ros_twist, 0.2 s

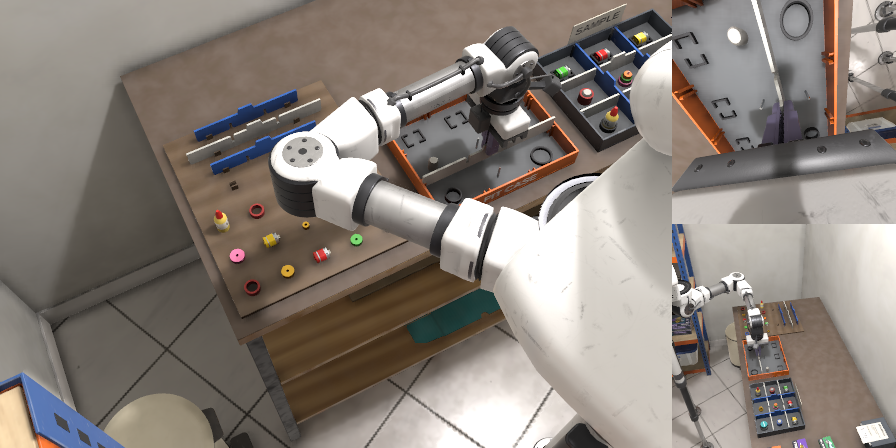R 544 -224 56, 0 0 -100, -97 25 0, 3. Base. Camera 122 418 1085, 41 -29 -87, -65 -76 -5

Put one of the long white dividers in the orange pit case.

twist: {linear: {x: 0.000, y: 0.000, z: -0.053}, angular: {x: 0.00, y: 0.00, z: 0.00}}
gripper: {position: 0.000}
cmd_vel: {linear: {x: 0.000, y: 0.000}, angular: {z: 0.00}}
